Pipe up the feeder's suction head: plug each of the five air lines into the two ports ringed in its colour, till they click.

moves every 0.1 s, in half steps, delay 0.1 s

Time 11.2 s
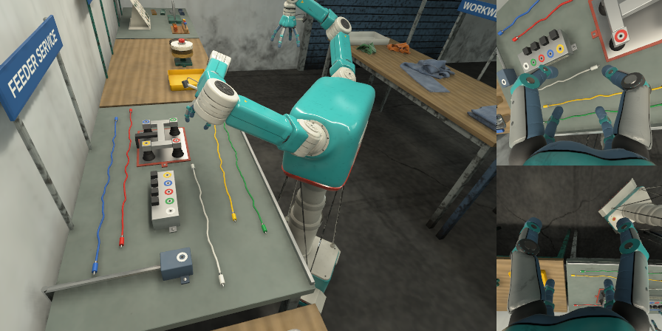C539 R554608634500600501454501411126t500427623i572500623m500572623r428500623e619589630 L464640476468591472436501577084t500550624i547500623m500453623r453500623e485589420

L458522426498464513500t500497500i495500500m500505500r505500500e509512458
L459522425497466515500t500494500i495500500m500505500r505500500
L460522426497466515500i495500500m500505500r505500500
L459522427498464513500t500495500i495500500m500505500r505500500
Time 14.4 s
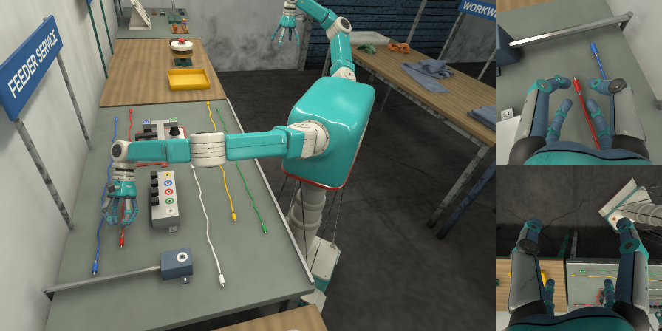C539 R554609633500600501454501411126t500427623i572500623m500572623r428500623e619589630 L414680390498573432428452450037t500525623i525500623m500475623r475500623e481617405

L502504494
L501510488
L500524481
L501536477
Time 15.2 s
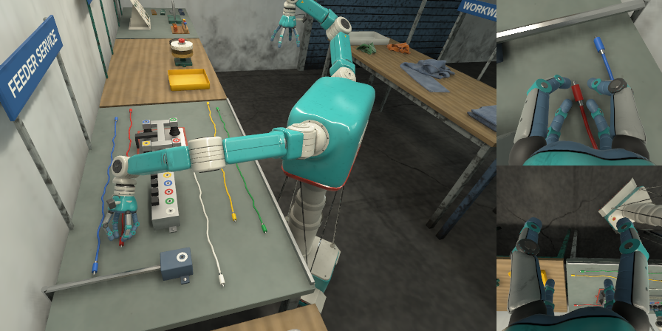C539 R554609633500600501454501411126t500427623i572500623m500572623r428500623e619589630 L415690385498573432428452450037t500525623i525500623m500475623r475500623e480622406

L503514499t500492497i489500496m500509497r510500497
L500514500t500482492i475500488m500521490r521500490
L500510500t500475485i466500477m500530480r531500479
L502506501t500477485i470500477m500530477r531500477
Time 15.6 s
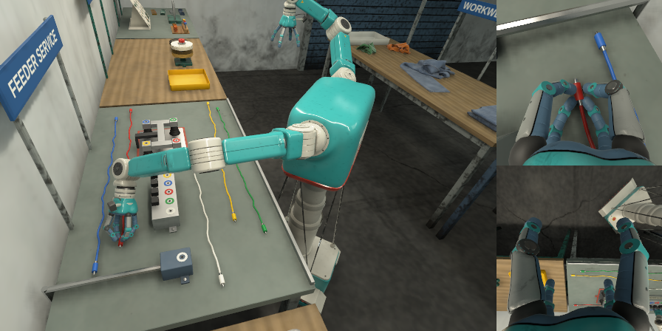C539 R554608634500600501454501411126t500427623i572500623m500572623r428500623e619589630 L414693385498573432428452450012t500512618i509500617m500487619r486500619e480623406

L502506501t500485491i478500484m500529478r531500476
L502506504t500485490i476500481m500531473r534500470
L502508504t500485489m500531472
Lt500484488i474500479m500532470r535500468
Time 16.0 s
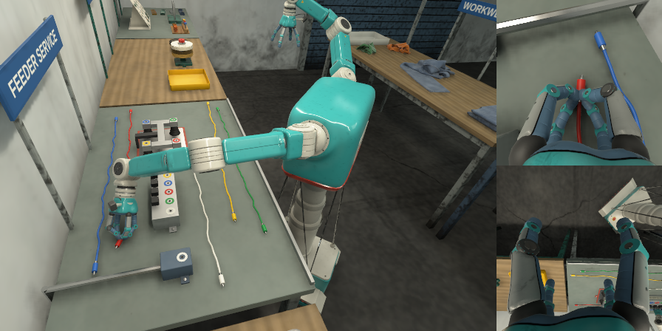C539 R554608634500600501454501411126t500427623i572500623m500572623r428500623e619589630 L414693385497573432428451450002t500506615i505500615m500490619r487500620e480623406

hold
Li474500478
Lt500483488m500532469r536500467
hold
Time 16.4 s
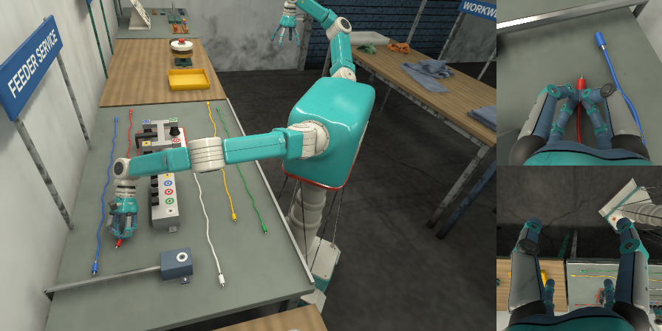C539 R554608634500600501454501411126t500427623i572500623m500572623r428500623e619589630 L415693385497573432428451450001t500505616i505500615m500491619r488500620e480623407

Lt500483487i473500477r536500466
Lm500533468
Li473500476
hold
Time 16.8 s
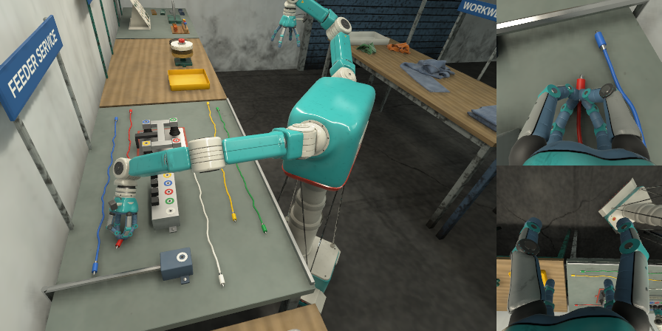C539 R554608634500600501454501411126t500427623i572500623m500572623r428500623e619589630 L415693386498573432428451450001t500505616i505500616m500491620r488500621e480623407

hold
hold
hold
hold
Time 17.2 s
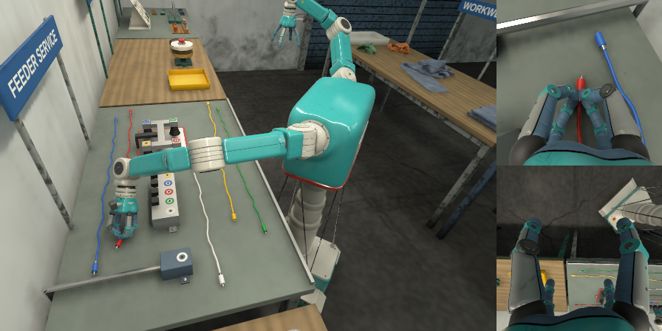C539 R554608634500600501454501411126t500427623i572500623m500572623r428500623e619589630 L415693386498573432428451450001t500505616i505500616m500491620r488500621e480623407

hold
L501504506
L501498510
L502484516
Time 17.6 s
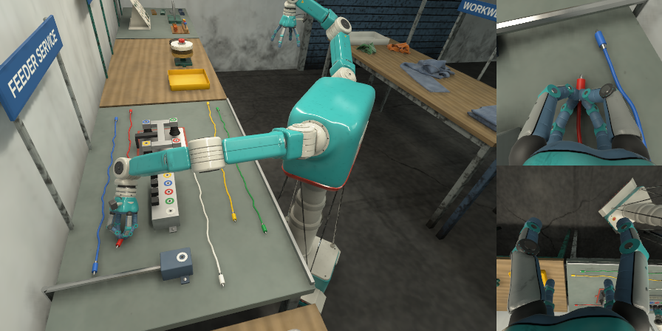C539 R554608634500600501454501411126t500427623i572500623m500572623r428500623e619589630 L415693386498573432428451451001t500505616i505500616m500491620r488500621e480623407

L505468522506500502500t500483486i473500476r536500465
L506454523517496504500
L507448522526494505500
L510448521532494507500
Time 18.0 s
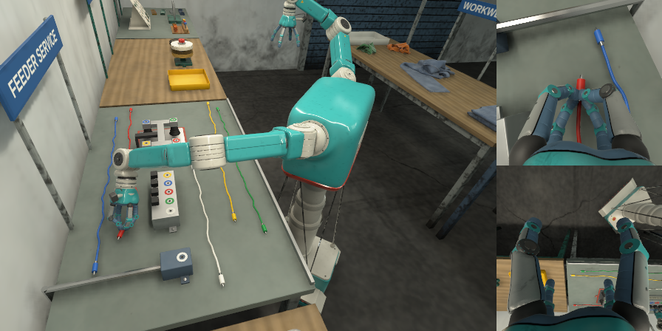C539 R554608634500600501454501411126t500427623i572500623m500572623r428500623e619589630 L415686391498578438430455445001t500505616i505500616m500491620r488500621e481619405

L513450520534492506500
L516450520534492506500
L520452520536492507500
L523456520536492507500
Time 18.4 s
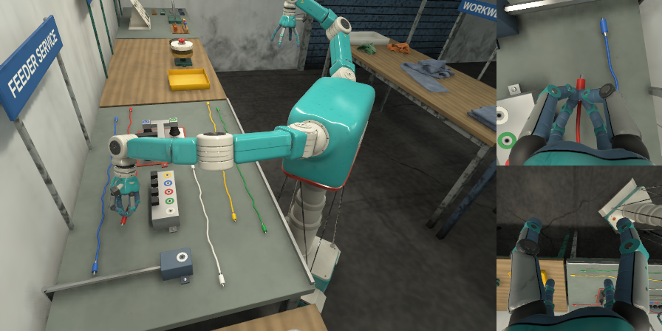C539 R554608634500600501454501411126t500427623i572500623m500572623r428500623e619589630 L418676396496591460435467431001t500505616i505500616m500491620r488500621e487612397

L526456522534492506500
L527458525534492506500
L528462526534492506500
L529464524533492508500
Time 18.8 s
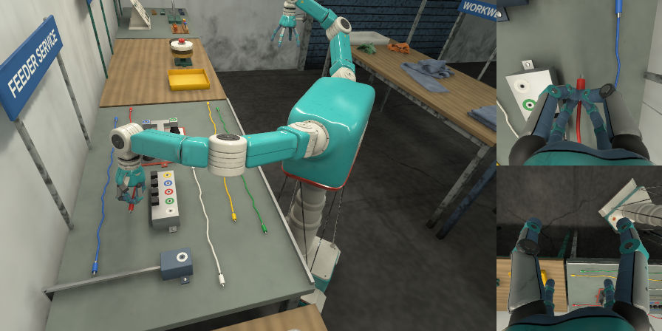C539 R554608634500600501454501411126t500427623i572500623m500572623r428500623e619589630 L423667402493599485441484421001t500505616i505500616m500491620r488500621e495608388

L531466525535492509500
L533468527536492507500
L534470528534492506500
L533474529534494506500m500534467
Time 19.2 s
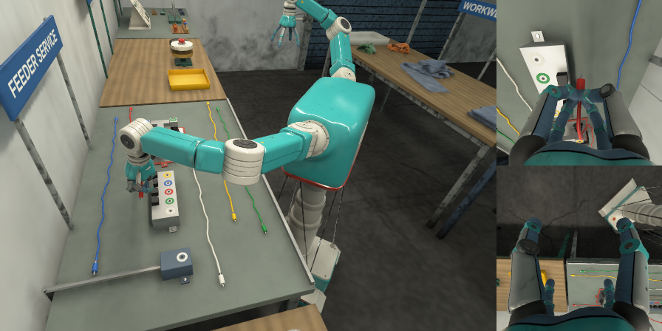C539 R554608634500600501454501411126t500427623i572500623m500572623r428500623e619589630 L430660409487599510447502415001t500505616i505500616m500491620r488500621e504606380

L535478530534494506500t500483487
L537482531534492506500r536500465
L538488533536492507500i472500475
L538500533536492507500t500482486m500534465r536500465
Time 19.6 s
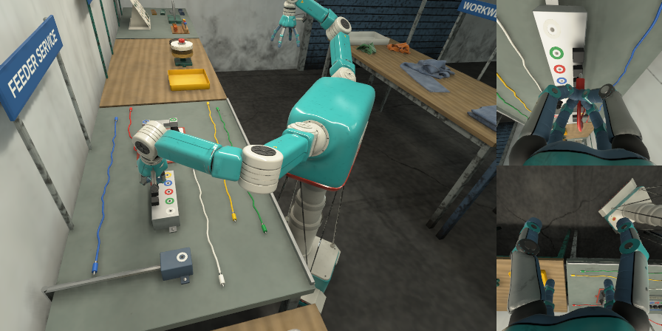C539 R554608634500600501454501411126t500427623i572500623m500572623r428500623e619589630 L437656416482593532451519415000t500504616i505500616m500491621r489500621e515605374

L535512530534492506500
L531526525534494506500
L524538518533494508500t500482485i471500474
L515542510533494508500m500535465
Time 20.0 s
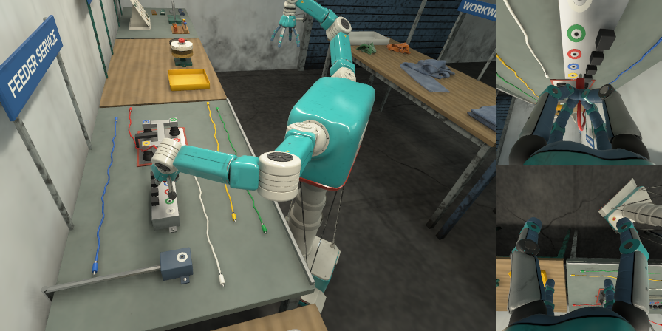C539 R554608634500600501454501411126t500427623i572500623m500572623r428500623e619589630 L445660424474579556454541421000t500504617i505500616m500491621r489500621e525606369

L509540504530494505500
L504530501518494505500i471500473
L502518501508496503500
L502506501
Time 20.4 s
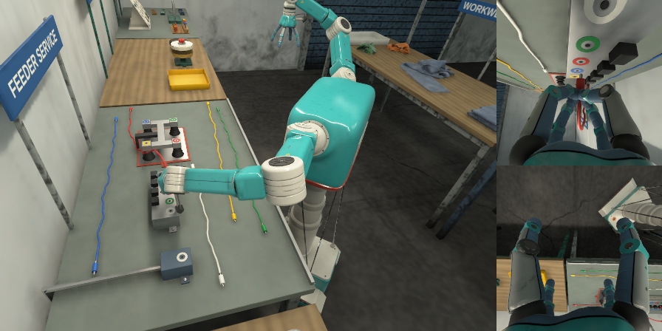C539 R554608633500600501454501411126t500427623i572500623m500572623r428500623e619589630 L446668425468566567456553427000t500504617i505500617m500491621r489500621e528607367

Lm500535464
hold
hold
hold
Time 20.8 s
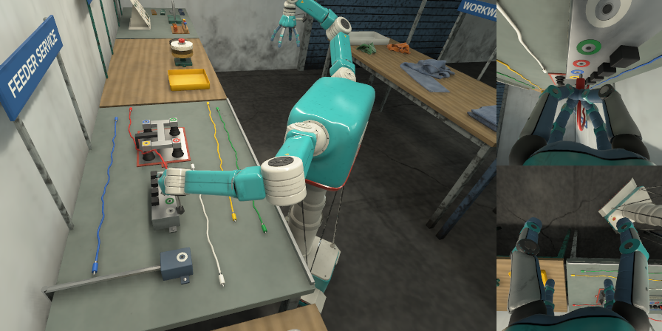C539 R554608634500600501454501411126t500427623i572500623m500572623r428500623e619589630 L446669425468566568456553427000t500504617i505500617m500491621r489500621e528607367

hold
L501498498
hold
hold
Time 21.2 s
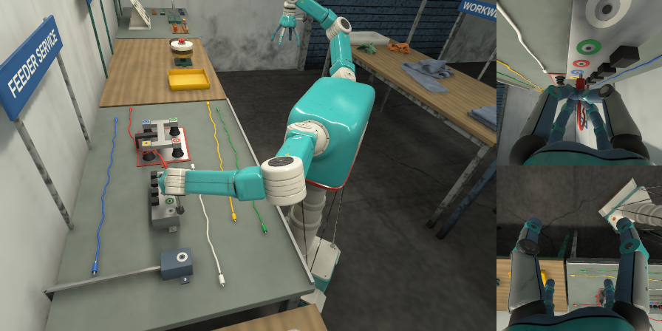C539 R554608634500600501454501411126t500427623i572500623m500572623r428500623e619589630 L446669425468566568456553427000t500504617i505500617m500491621r489500621e528607367

hold
hold
hold
hold
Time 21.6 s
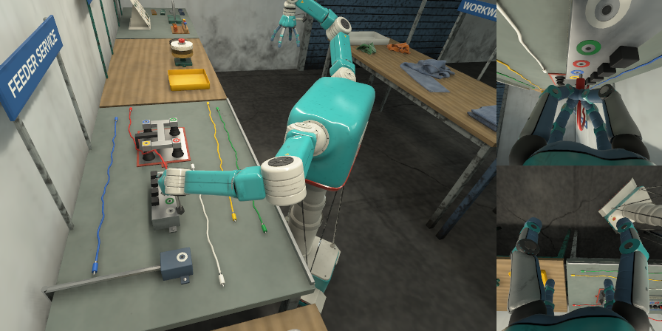C539 R554608634500600501454501411126t500427623i572500623m500572623r428500623e619589630 L446669425468566568456553427000t500504617i505500617m500491621r489500621e528607367

hold
hold
hold
hold
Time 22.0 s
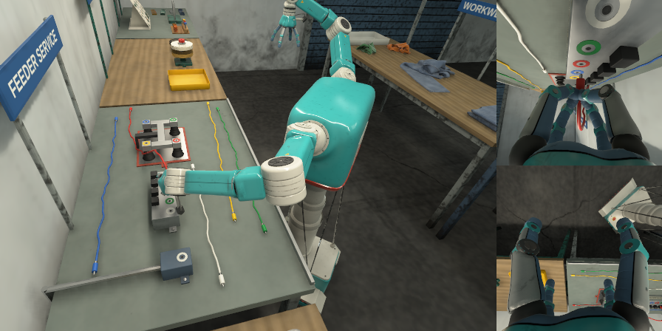C539 R554608634500600501454501411126t500427623i572500623m500572623r428500623e619589630 L446669425468566568456553427000t500504617i505500617m500491621r489500621e528607367

L499500502503500499500
L498504503504500498500
L496510502503502495500
L494512501504500493500
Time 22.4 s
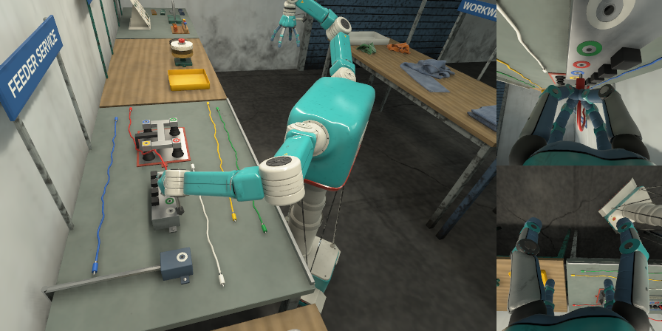C539 R554608634500600501454501411126t500427623i572500623m500572623r428500623e619589630 L446670426469565569457555428000t500504617i505500617m500491621r489500621e527607368

L496512502503500495500
L499508502504500498500
L501508498
L501510498
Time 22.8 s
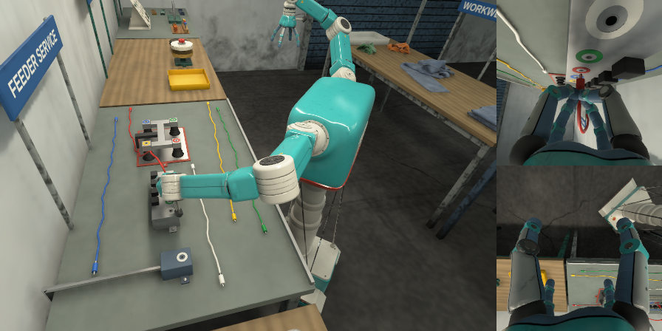C539 R554608634500600501454501411126t500427623i572500623m500572623r428500623e619589630 L445672426471564571458558430000t500504617i505500617m500491621r489500621e524608369

L500512500
L500514500
L503518499
L502524501
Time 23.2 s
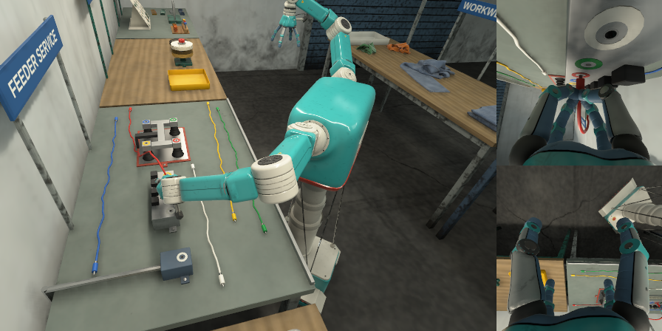C539 R555608634500600501454501411126t500427623i572500623m500572623r428500623e619589630 L445675426470564571458558430000t500504617i505500617m500491621r489500621e523608369

L500526500
L500526500
L502522501
hold
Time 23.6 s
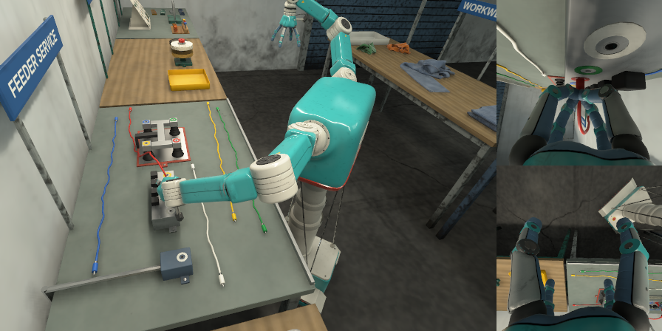C539 R555608634500600501454501411126t500427623i572500623m500572623r428500623e619589630 L445676426470563571458558431000t500504617i505500617m500490621r489500621e522608369

hold
L500520500
L500512500
L500506500
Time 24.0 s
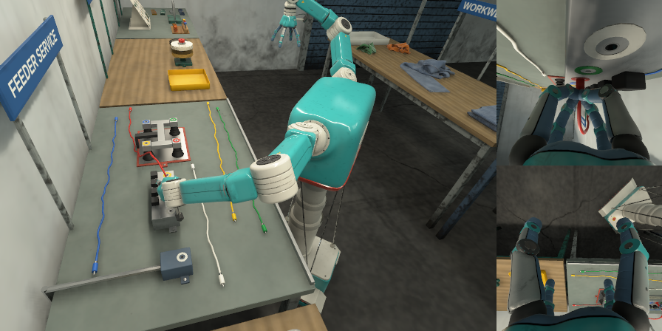C539 R555608634500600501454501411126t500427623i572500623m500572623r428500623e619589630 L445676426470563572458558431000t500504617i505500617m500490621r489500621e522608369

L500504500
hold
hold
L502500501
